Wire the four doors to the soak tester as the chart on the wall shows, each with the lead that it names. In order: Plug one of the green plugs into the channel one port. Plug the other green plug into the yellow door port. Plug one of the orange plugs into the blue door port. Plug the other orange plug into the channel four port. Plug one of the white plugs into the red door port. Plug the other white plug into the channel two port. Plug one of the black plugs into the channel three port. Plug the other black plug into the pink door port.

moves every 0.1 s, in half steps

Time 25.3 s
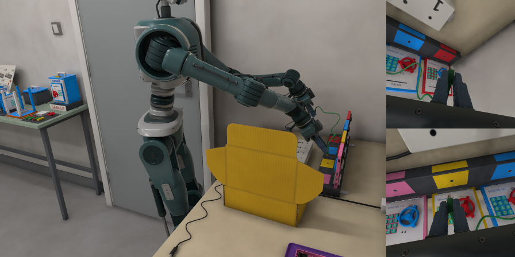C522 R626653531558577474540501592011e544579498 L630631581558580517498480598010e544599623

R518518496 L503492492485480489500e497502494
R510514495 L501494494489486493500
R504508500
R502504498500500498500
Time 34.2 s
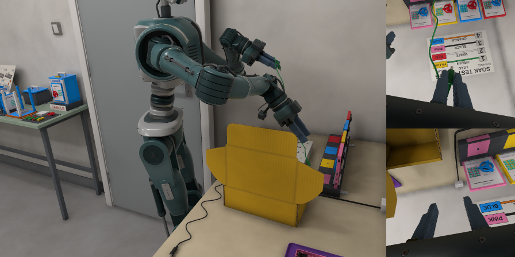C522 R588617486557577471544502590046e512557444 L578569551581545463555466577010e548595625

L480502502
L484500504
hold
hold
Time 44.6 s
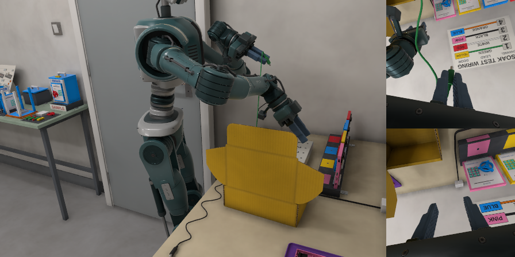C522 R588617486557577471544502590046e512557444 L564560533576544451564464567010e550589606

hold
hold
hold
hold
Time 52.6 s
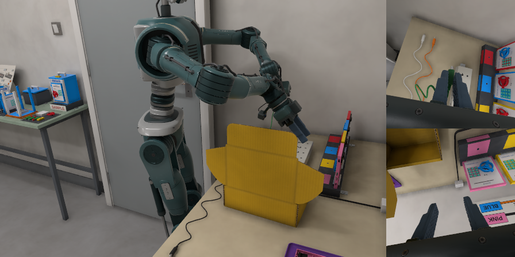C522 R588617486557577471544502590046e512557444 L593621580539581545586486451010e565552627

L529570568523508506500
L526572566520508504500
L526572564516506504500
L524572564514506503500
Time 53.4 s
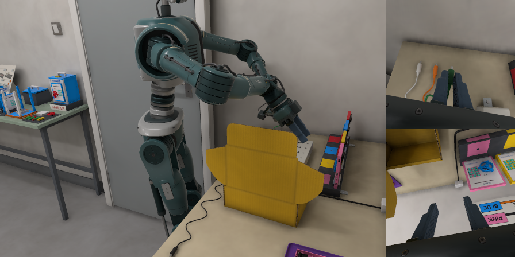C522 R588617486557577471544502590046e512557444 L604651606539571558582503443010e562567631

L518556542
L514550539498500500500
L511542531496500498500
L510534525496498498500
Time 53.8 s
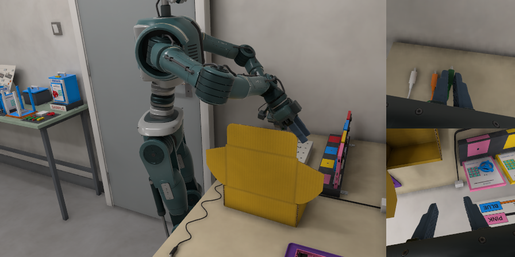C522 R588617486557577471544502590046e512557444 L607662614539572557582502443010e560573634

L508526519
L505518514498500498500
L501512508498500498500
hold
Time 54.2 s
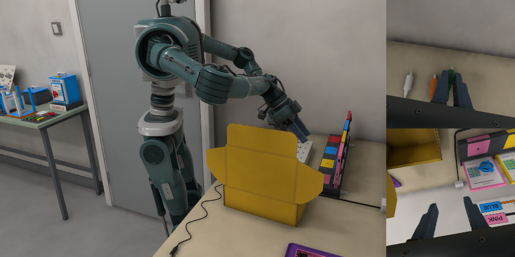C522 R588617486557577471544502590046e512557444 L608666617539573556582500443010e559576634

hold
L502498500
R500500500500500500496
R496504504496496504500
R491508511493492511500 L502502498500500502500
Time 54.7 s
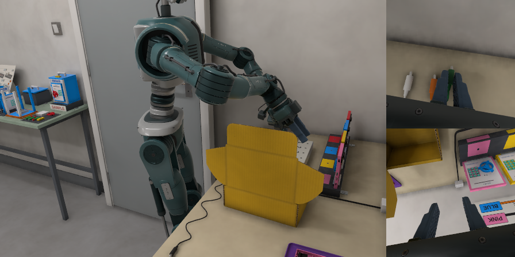C522 R588617486556577471543503590042e513557444 L609666617539573556582500443010e559576634

R486516519488486519500
R480522526482480526500 L502504498500498502500
R475528531479476532500 L504504498
R471530533477474536500 L506504495500498502500
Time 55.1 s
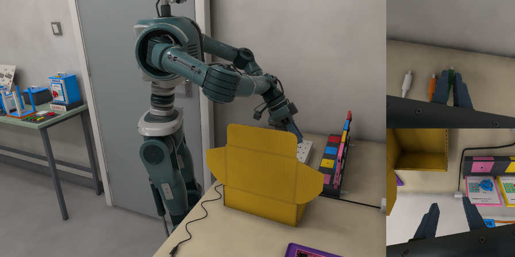C522 R584622491547583468529520594042e518557448 L609667617537573557583501444010e558576633

R471532535476472539500e550498537 L506504497
R471532535476472539500e550496539 L504504498
R471530537478472538500 L504502500502500502500
R469528537480472540500 L504502500502498502500
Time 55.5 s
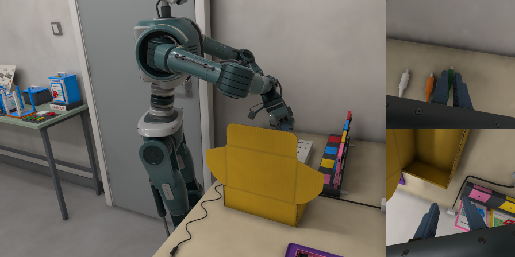C522 R578628498530587461502540592042e528557456 L610668616536573557583502445010e558577632

R469530535482472542500 L502504498500498502500
R469532535484472542500 L502504498
R469532535486472542500 L504502500500500502500
R469532535486472542500
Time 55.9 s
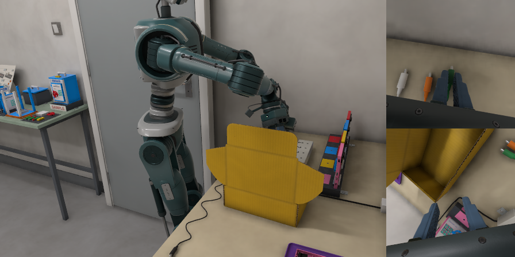C522 R572634506513588455470547583042e536560466 L611668616535574558584503445010e558578630

R471532535488472543500 L502502500500498502500
R471532537488472543500 L502502502
R471534535490472543500
R469536535492472545500 L502500502
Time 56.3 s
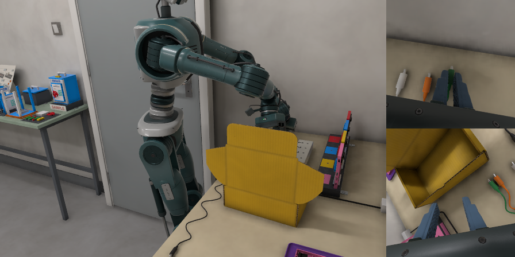C522 R566641513495585448441539570042e542565477 L611669616534574558584504446010e558579630

R471538535492472545500e520524564 L502500502498500502500
R471542537494472545500
R473544537494472543500 L500500504
R473548535496474541500 L498498504500498500500
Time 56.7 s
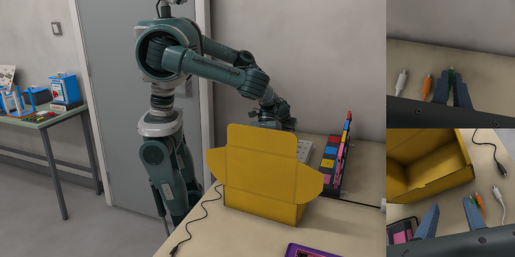C522 R560650520479578441418519555042e545571491 L612669617533575558584504446010e558578630

R479554530495478537500 L497496506498498502500
R484558526497482530500 L492494505
R490554519498488520500 L490494505498502500500
R495544511499492510500 L490494501e505486510
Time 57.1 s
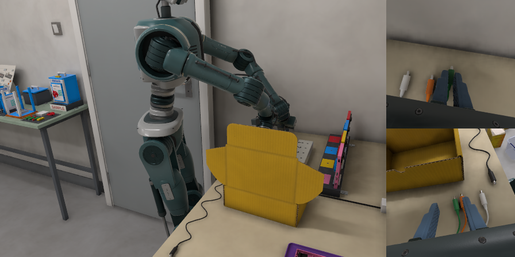C522 R556661526471571436410501543042e543581505 L610668618532576557584504446010e558577633

R498528504 L494494503
R500514500
L498500500
hold
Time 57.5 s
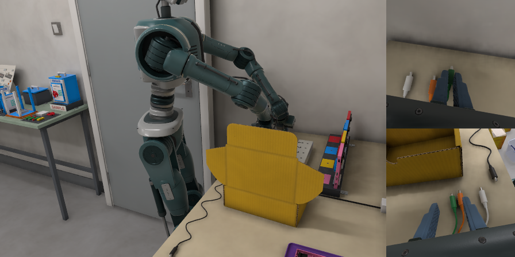C522 R556665526471571436409500541042e542583507 L609667618532576557584504446010e559576633

hold
hold
R512506499494500503500
R522512498488500505500
R520516500489500507500
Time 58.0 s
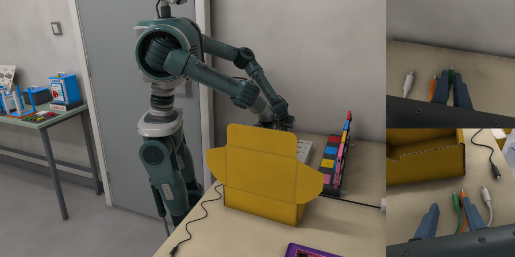C522 R558666526469568433409500542042e542585512 L609667618533576557584504446010e559576633

R514516499492500505500
R508516497
R504514498
R500512500
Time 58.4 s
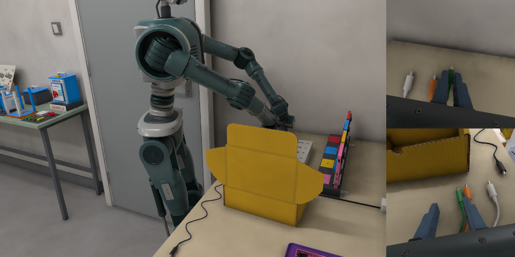C522 R560669526468565431409499542042e539588518 L609667618533576557584504446010e559576633

R500512500
R500512500
R500512502
R500510502
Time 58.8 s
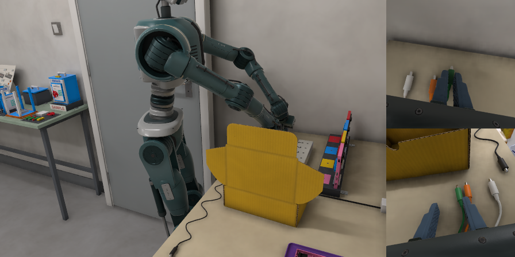C522 R560672526468565431409500542042e538589520 L609667618533576557584504446010e559576633

hold
hold
hold
hold
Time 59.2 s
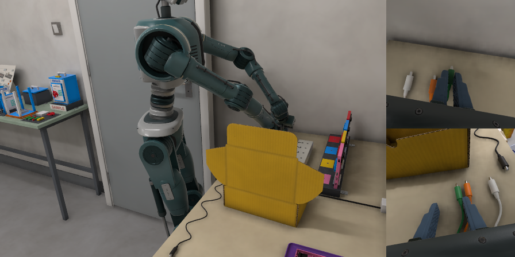C522 R560672526468565431409500541042e538590521 L609667618533576557584504446010e559576633

R494500503
R488500505
R484500506
R486500505
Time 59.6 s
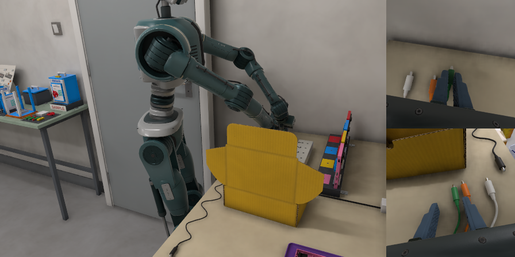C522 R558672527468565431409500541042e538590520 L609667618533576557584504446010e559576633

hold
hold
hold
R498500500500500500475
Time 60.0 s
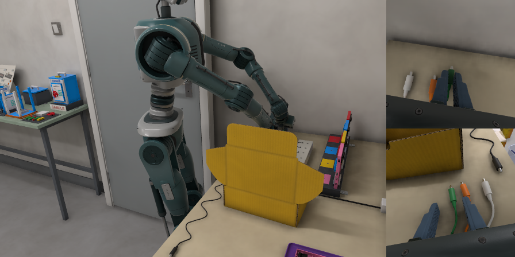C522 R557672527468565431409500541042e538590519 L609667618533576557584504446010e559576633

hold
R500500500
hold
hold
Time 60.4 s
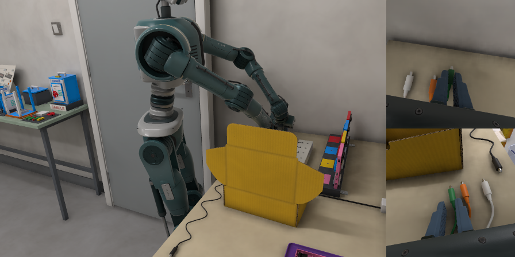C522 R557672527468565431409500541017e538590519 L609667618533576557584504446010e559576633

hold
hold
R496500502
R494500503
R494500503
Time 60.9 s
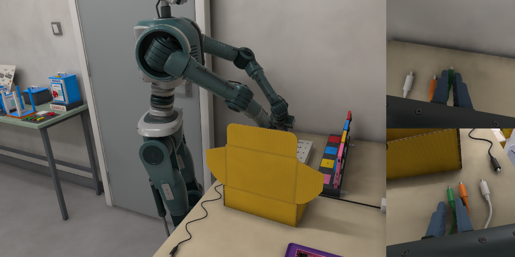C522 R556672527468565431409500541017e538590519 L609667618533576557584504446010e559576633

R496500502
hold
hold
hold
R497500494
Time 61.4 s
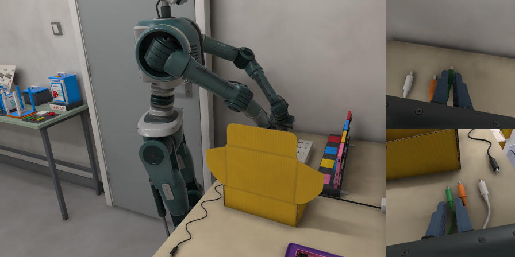C522 R556672528468565431409500541017e538590519 L609667618533576557584504446010e559576633

R495500488
R494500482
R494500482e506492483
R494500482
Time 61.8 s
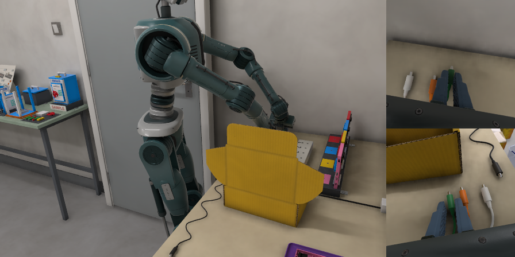C522 R555672524468565431409500541017e539589515 L609667618533576557584504446010e559576633

R495502486
hold
R500502498
hold
R500502498500500500483
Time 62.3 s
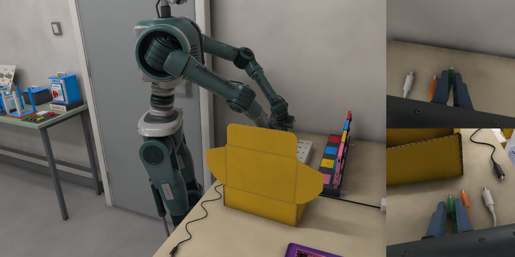C522 R554673523468565431409500541017e539589514 L609667618533576557584504446010e559576633

hold
R498502500
hold
R498502500
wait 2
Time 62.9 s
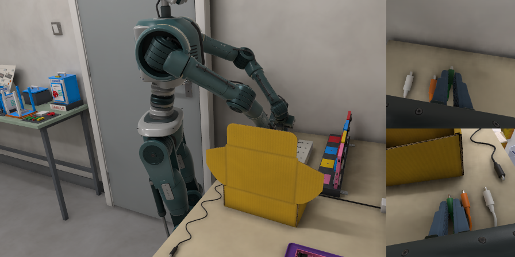C522 R554673523468565431409500541011e539589514 L609667618533576557584504446010e559576633

R502480500500502496500 L506478495498496498500
R508458499501506490500 L511456487498492496500
R524446500504512478500 L520446474493482491500
R534450501507520469500 L526454461491474485500
